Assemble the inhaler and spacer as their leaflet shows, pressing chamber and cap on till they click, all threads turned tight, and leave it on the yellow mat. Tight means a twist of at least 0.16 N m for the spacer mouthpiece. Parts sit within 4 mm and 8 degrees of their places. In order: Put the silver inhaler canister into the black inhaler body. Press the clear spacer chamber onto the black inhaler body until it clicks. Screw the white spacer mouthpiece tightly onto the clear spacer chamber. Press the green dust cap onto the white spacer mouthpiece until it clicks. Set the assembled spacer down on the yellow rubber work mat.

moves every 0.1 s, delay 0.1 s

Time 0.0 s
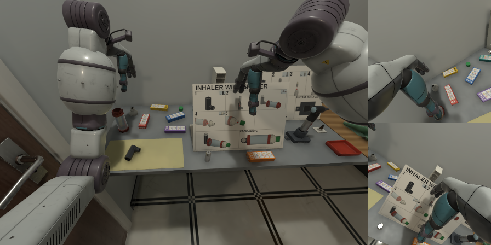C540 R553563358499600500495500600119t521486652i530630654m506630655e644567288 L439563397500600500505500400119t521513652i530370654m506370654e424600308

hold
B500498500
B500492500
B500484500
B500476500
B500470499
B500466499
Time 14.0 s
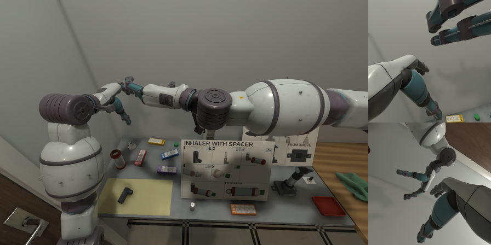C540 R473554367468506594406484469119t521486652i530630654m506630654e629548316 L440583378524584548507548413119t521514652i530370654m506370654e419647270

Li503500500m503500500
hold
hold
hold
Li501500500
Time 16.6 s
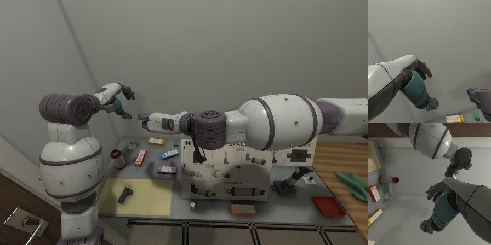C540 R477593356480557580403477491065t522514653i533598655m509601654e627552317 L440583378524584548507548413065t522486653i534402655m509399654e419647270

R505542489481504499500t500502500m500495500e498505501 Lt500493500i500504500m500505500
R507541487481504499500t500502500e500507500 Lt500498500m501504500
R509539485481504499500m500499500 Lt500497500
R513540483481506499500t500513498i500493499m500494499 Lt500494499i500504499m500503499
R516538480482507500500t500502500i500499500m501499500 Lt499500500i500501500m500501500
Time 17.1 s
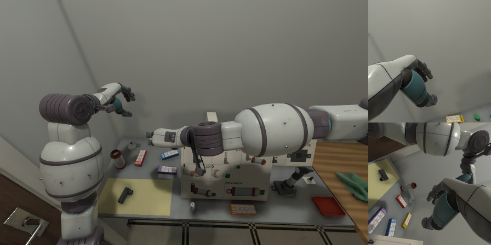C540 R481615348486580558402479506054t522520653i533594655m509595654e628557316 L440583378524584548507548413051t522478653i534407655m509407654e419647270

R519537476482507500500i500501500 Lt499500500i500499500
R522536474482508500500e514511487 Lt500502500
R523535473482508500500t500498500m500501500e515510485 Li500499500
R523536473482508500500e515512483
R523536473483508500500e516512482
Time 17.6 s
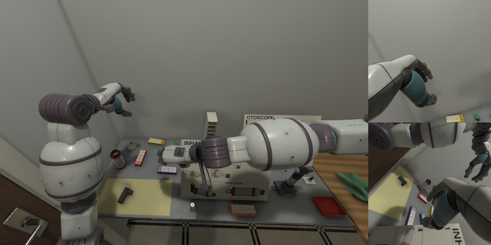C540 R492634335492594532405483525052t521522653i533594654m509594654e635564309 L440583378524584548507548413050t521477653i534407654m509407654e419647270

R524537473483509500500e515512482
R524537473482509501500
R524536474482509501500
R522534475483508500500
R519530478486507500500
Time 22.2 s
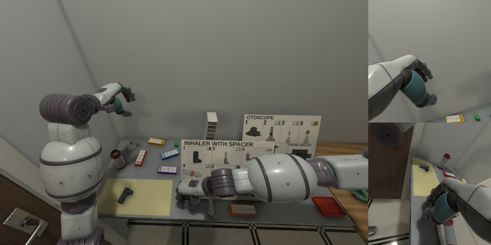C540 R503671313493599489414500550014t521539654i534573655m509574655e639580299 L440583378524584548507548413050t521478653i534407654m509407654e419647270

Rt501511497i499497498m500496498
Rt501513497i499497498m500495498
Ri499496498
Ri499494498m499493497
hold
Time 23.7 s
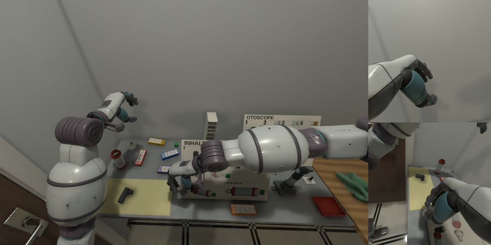C540 R492647319498595470417516554012t522541653i534573654m509574655e626562317 L444591377525570567514565426050t521478653i534407654m509407654e419657243

R473475516484506497500 L507524482519498496500e507511429
R476480514483507499500 L505524474519499497500
R479485513483508500500 L502526467518501497500
R481486513484509502500 L500523463518501497500
R481489511485510502500 L498524460518502497500
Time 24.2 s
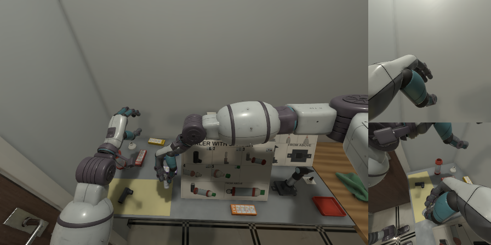C540 R480635326496583444424534556012t522541653i534573654m509574655e614559325 L447602366527545585520584449050t521478653i534407654m509407654e423659207

R482491510484510502500 L498524459518502497500
R482491510484510502500 L497524459518502498500
R482491510484510503500 L497524459518502498500
R483492510484510503500 L497524459518502498500
R483491510484510502500 L497524459517502498500
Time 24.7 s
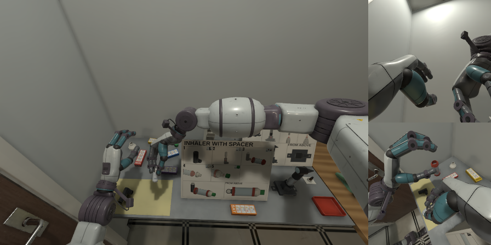C540 R470629330482564425433547557012t522541653i534573654m509574655e608565327 L446612346531516594522595477050t521478653i534407654m509407654e420652178

R482491510484510502500e489510503 L498525460517502498500
R482491510484510502500e490510503 L498524460517502498500
R483492509484510503500e491512502 L498524461517502498500
R483493508484510503500e492513501 L498523463517502498500
R485492508486510502500e492511500 L499520468516503498500
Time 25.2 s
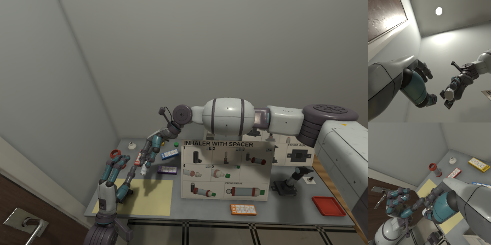C540 R460624334466540415440561552012t522541653i534573654m509574655e603570329 L445622325533487594524597504050t521478653i534407654m509407654e419647166

R486493507487508502500e493511499 L500517474514502499500
R489495505490506502500 L502512484511502499500
R493498502493504501500 L504506496507501499500
R497498502 L504501504504501500500
R499499501499501500500 L503499506
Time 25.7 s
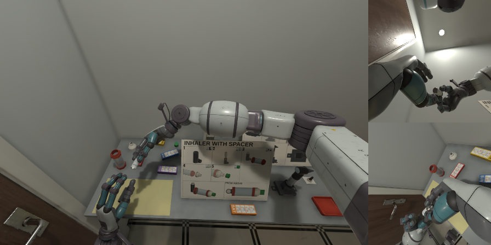C540 R454620337456523413444568547012t522541653i534573654m509574655e600574329 L446628316535469589527594522050t521478653i534407654m509407654e420648169

L502499504
L501499502
hold
hold
hold
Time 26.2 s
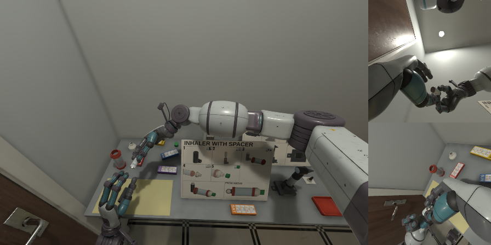C540 R454620337455523414444569547012t522541653i534573654m509574655e600574329 L446627318535469588526594523050t521478653i534407654m509407654e420649170

Rm499491496
hold
hold
L498497506500503501500t500497500i500503500m500503500
L498495512499505502500t500495500i500505500m500505500
L501493518m500505500
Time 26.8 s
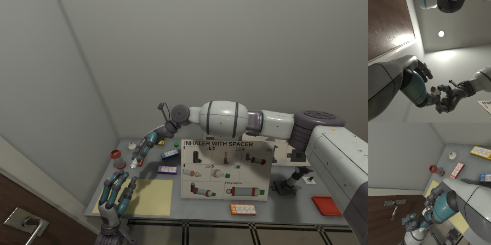C540 R454620337455523414444568547011t522541653i534573654m509574655e600574329 L446626320539469587526594522045t521475653i534409654m509410654e416649173

L505494518t500496500i500505500m500505500
L507495515t500496500i500504500m500505500
L506496511i500505500m500505500
L503498506t500496500i500505500m500505500
Lt500496500i500504500m500505500
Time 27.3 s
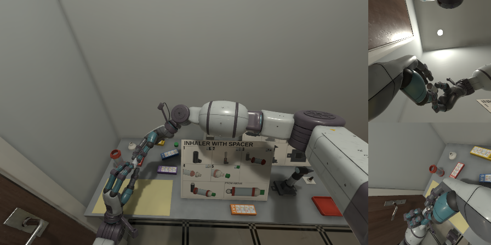C540 R454620337455523414444569547011t522541653i534573654m509574655e600574329 L448624327540470587526594521032t522470653i534417654m509418654e417651179

Lt500496500i500505500m500505500
Lt500496500i500505500m500505500
Lt500496500i500505500m500505500
Lt500496500i500505500m500505500
Lt500495500i500505500m500505500
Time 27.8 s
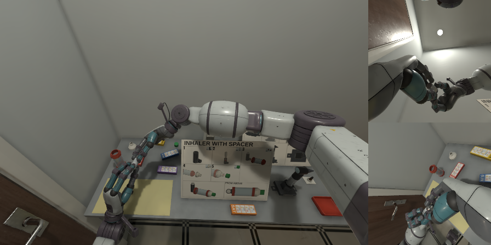C540 R454620337455523414444569547011t522541653i534573654m509574655e600574329 L448624327540470587526594521019t522464653i534424655m509425655e417651179

Lt500495500i500505500m500501500
L500500500t499498500i500503500
Lt500495498i499502499m500504498
Lt501491497i499504498m499507497
Lt501490497i499505498
hold
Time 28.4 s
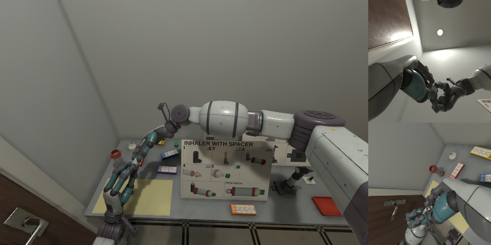C540 R454620337455523414444569547011t522541653i534573654m509574655e600574329 L448624327540470587526594521013t522461653i534427654m509427654e417651179

Lt501490498
hold
Rt500507498i499496499m500496498
Rt499500500i500499500m500499500
R500500500499501499500t500499500i500501500m500501500
hold
R500500500500500500500t500500499i500501500m500501500
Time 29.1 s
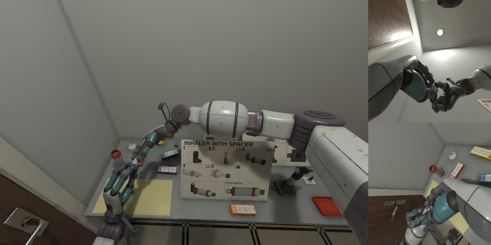C540 R454620337455523414445569547015t521539654i534574655m509575655e600574329 L448624327540470587526594521013t522460653i534427654m509428654e417651179

Rt500499500i500501500m500501500
Rt500495500i500506500m500506500
Rt500491500i500511499m500510499
Rt500490500i499512500m500512500 Le493499501
Rt500490500i499511500m500511500 Le480495504
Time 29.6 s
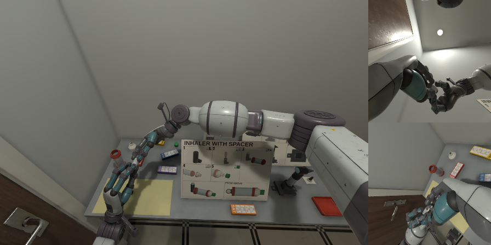C540 R454620337455523414445569547029t521533653i534582654m509583654e600574329 L448624327540470587526594521013t522460653i534427654m509428654e416651179

Rt500490500i500510500m500510500 Le469492507
Rt500491500i500509500m500509500 Le464490509
Lt500491497i499506498m500505498e464489510
Le465489511
Le466488513
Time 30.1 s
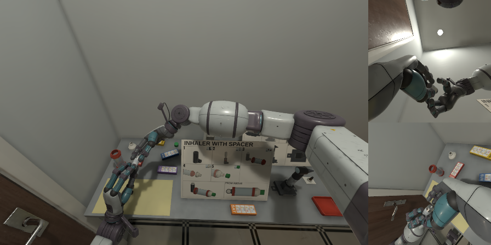C540 R454620337455523414445569547056t521520653i534596654m509597655e600574329 L449624327540470587526594521013t522460653i534427654m509428654e399647183

Le466488514
Lt501490497e467487516
R500500501 Lt501489497m500506498e469486516
R498500501 L497500501500500499500t501488497
hold
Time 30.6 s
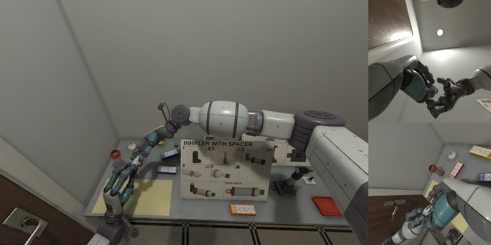C540 R454621337455523414445569547056t521520653i534596654m509597655e600575329 L448623327540470587526594521013t522460653i534427654m509428654e391644186

L499500500i498506498
hold
hold
Lt500491497i499505498m500505498
Le513505494
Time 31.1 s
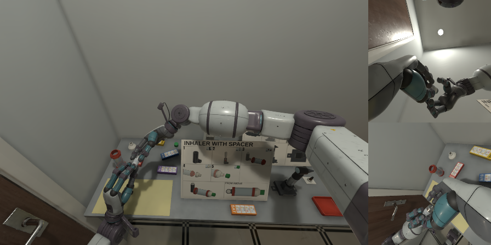C540 R454620337455523414445569547056t521520653i534596654m509597655e600574329 L448624327539470587527594521013t522460653i533427654m509428655e392644186

Le525509489
Lt501490498m499505498e531511488
Le531510489
Le531510490
hold
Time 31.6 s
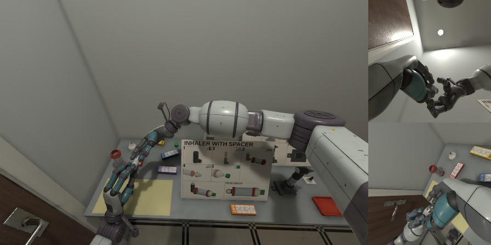C540 R454620337455523414445569547056t521520653i534596654m509597655e600574329 L448624327540470587527594521013t522461653i533427654m509428654e406649181

Le510503497
hold
hold
hold
hold
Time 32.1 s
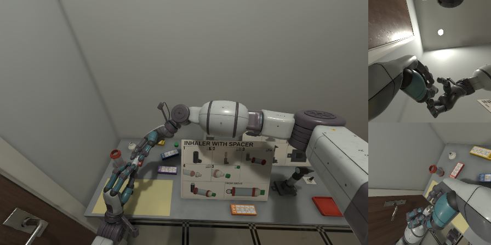C540 R454620337455523414445569547056t521520653i534596654m509597655e600574329 L449624327539470587527594521013t522461653i533427654m509428654e409649180

R506497512
R511494522
R512495526502499500500 L498499500501499500500
R508499520505497500500 L497498499
R501504511508495500500 L494497499502498500500
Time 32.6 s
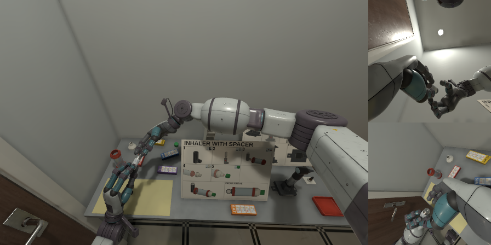C540 R457618345456524414445568548057t521519653i534596654m509597655e600574329 L448623327539469587526594522013t522461653i533427654m509428654e409649180

R494509502511493500500e489496505 L491496498503498500500
R488515494514491501500e486496506 L489495498504498499500
R484516490516490501500e485497507 L488494497504498499500
R484518488516490501500e484499507 L487494497504497499500
R484518488517490500500 L487493497504497499500
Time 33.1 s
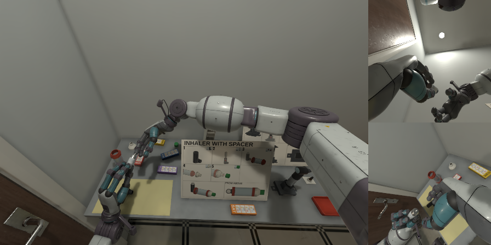C540 R454625344468543416436556553057t521519653i534596654m509597655e594573332 L443621325536464586526592527013t522461653i533427654m509428654e409650180

R484517488517490501500 L487492498504497499500
R484518487517489500500 L488493498504497499500
R483519487516489500500 L487495498504497499500
R484517488517490501500 L487493498504497499500
R484519486517490501500 L487494498504497499500
